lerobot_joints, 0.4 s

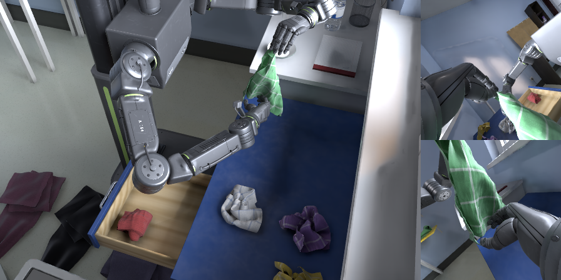R joints 52 57 -69 116 130 -32 9, 400 -34 249, -53 78 -34, 83 56 0, 32, tips 13 17 105, 17 61 105, 3 61 106, -11 62 102, -24 64 92. L joints 79 25 -55 81 144 -78 -54, 447 -19 460, -36 -57 -74, 31 68 -67, 0, tips 10 -35 105, 18 -42 105, 2 -43 106, -11 -38 102, -24 -39 92. Torso joints 565. Base. Camera 606 -992 1217, -23 60 -77, 95 32 -3
{"right_j1.pos": 51.8, "right_j2.pos": 56.9, "right_j3.pos": -69.5, "right_j4.pos": 115.6, "right_j5.pos": 130.4, "right_j6.pos": -32.4, "right_j7.pos": 8.8, "right_grip.pos": 39, "right_thumb_x.pos": 12.6, "right_thumb_y.pos": 17.2, "right_thumb_z.pos": 104.7, "right_index_x.pos": 17.4, "right_index_y.pos": 61.4, "right_index_z.pos": 105.5, "right_middle_x.pos": 3.4, "right_middle_y.pos": 61.3, "right_middle_z.pos": 105.6, "right_ring_x.pos": -10.6, "right_ring_y.pos": 61.8, "right_ring_z.pos": 102.4, "right_little_x.pos": -23.7, "right_little_y.pos": 64.1, "right_little_z.pos": 91.8, "left_j1.pos": 79.3, "left_j2.pos": 25.0, "left_j3.pos": -54.5, "left_j4.pos": 80.9, "left_j5.pos": 144.4, "left_j6.pos": -78.4, "left_j7.pos": -54.0, "left_grip.pos": 0, "left_thumb_x.pos": 10.3, "left_thumb_y.pos": -34.9, "left_thumb_z.pos": 104.7, "left_index_x.pos": 18.2, "left_index_y.pos": -41.6, "left_index_z.pos": 105.3, "left_middle_x.pos": 2.1, "left_middle_y.pos": -42.6, "left_middle_z.pos": 105.9, "left_ring_x.pos": -10.8, "left_ring_y.pos": -37.8, "left_ring_z.pos": 102.4, "left_little_x.pos": -23.5, "left_little_y.pos": -39.5, "left_little_z.pos": 91.9, "t1.pos": 564.6, "forward.pos": 0.0, "left.pos": 0.0, "turn_left.pos": 0.0}

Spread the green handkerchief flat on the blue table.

{"right_j1.pos": 55.0, "right_j2.pos": 61.3, "right_j3.pos": -77.1, "right_j4.pos": 123.6, "right_j5.pos": 119.5, "right_j6.pos": -16.7, "right_j7.pos": 21.6, "right_grip.pos": 39, "right_thumb_x.pos": 12.7, "right_thumb_y.pos": 16.9, "right_thumb_z.pos": 104.8, "right_index_x.pos": 17.4, "right_index_y.pos": 61.3, "right_index_z.pos": 106.0, "right_middle_x.pos": 3.4, "right_middle_y.pos": 61.2, "right_middle_z.pos": 105.7, "right_ring_x.pos": -10.6, "right_ring_y.pos": 61.6, "right_ring_z.pos": 102.4, "right_little_x.pos": -23.6, "right_little_y.pos": 64.5, "right_little_z.pos": 91.8, "left_j1.pos": 79.3, "left_j2.pos": 24.9, "left_j3.pos": -54.5, "left_j4.pos": 80.9, "left_j5.pos": 144.4, "left_j6.pos": -78.4, "left_j7.pos": -54.1, "left_grip.pos": 0, "left_thumb_x.pos": 15.2, "left_thumb_y.pos": -58.5, "left_thumb_z.pos": 94.5, "left_index_x.pos": 16.1, "left_index_y.pos": -28.4, "left_index_z.pos": 99.7, "left_middle_x.pos": 3.7, "left_middle_y.pos": -34.7, "left_middle_z.pos": 101.8, "left_ring_x.pos": -10.8, "left_ring_y.pos": -37.7, "left_ring_z.pos": 102.4, "left_little_x.pos": -23.4, "left_little_y.pos": -39.9, "left_little_z.pos": 91.9, "t1.pos": 564.6, "forward.pos": -0.2, "left.pos": -0.1, "turn_left.pos": 0.0}
